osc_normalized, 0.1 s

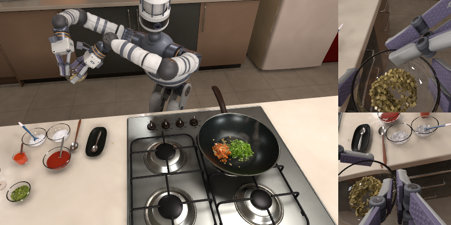R 526 -127 157, 49 54 -68, 61 -77 -18, 4. L 507 -95 150, 61 -51 -60, -64 -77 0, 94. Camera 935 766 729, -58 -44 -69, -61 79 0

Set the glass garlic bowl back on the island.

[0.000, 0.000, 0.000, 0.000, 0.000, 0.000, 0.53, 0.000, 0.000, 0.000, 0.000, 0.000, 0.000, -0.45]
